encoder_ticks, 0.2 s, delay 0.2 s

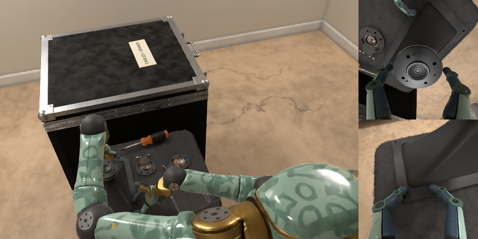R joints 48 -22 -65 62 37 -53 77, 351 305 753, 15 70 -70, 98 -20 0, 32, tips 0 -22 96, 0 22 97. L joints 61 58 -39 81 -112 104 135, 439 364 842, 0 0 -100, -54 84 0, 75, tips 0 43 97, 0 -43 97. Torso joints 278. Camera -203 299 1617, 70 -17 -70, -27 -96 -3
2590,1799,1308,2757,2467,1444,2925,32,0,-22,96,0,22,97,2738,2710,1603,2973,777,3232,3579,75,0,43,97,0,-43,97,278

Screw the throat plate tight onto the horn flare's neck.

2588,1797,1306,2745,2469,1446,2922,30,0,-24,96,0,17,97,2736,2708,1609,2972,774,3236,3651,65,0,38,97,0,-38,97,278
